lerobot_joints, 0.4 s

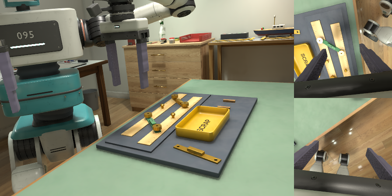R joints 109 19 -91 81 -73 98 -117, 484 -67 170, 0 0 -100, 0 -100 0, 128. L joints 119 64 -98 122 110 -98 7, 355 268 148, 0 0 -100, -79 -62 0, 88. Torso joints 281. Base. Camera 1011 135 307, -92 25 -30, 29 95 -10
{"right_j1.pos": 109.2, "right_j2.pos": 18.9, "right_j3.pos": -91.3, "right_j4.pos": 81.1, "right_j5.pos": -72.7, "right_j6.pos": 97.6, "right_j7.pos": -116.8, "right_grip.pos": 100, "left_j1.pos": 118.7, "left_j2.pos": 64.1, "left_j3.pos": -98.1, "left_j4.pos": 122.2, "left_j5.pos": 110.3, "left_j6.pos": -98.4, "left_j7.pos": 6.8, "left_grip.pos": 69, "t1.pos": 280.7, "forward.pos": 0.0, "left.pos": 0.0, "turn_left.pos": 0.0}

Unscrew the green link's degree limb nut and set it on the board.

{"right_j1.pos": 109.2, "right_j2.pos": 18.9, "right_j3.pos": -91.3, "right_j4.pos": 81.1, "right_j5.pos": -72.7, "right_j6.pos": 97.6, "right_j7.pos": -116.8, "right_grip.pos": 100, "left_j1.pos": 112.3, "left_j2.pos": 69.5, "left_j3.pos": -96.1, "left_j4.pos": 125.7, "left_j5.pos": 105.1, "left_j6.pos": -97.4, "left_j7.pos": -49.2, "left_grip.pos": 30, "t1.pos": 280.2, "forward.pos": -0.1, "left.pos": 0.0, "turn_left.pos": 0.0}
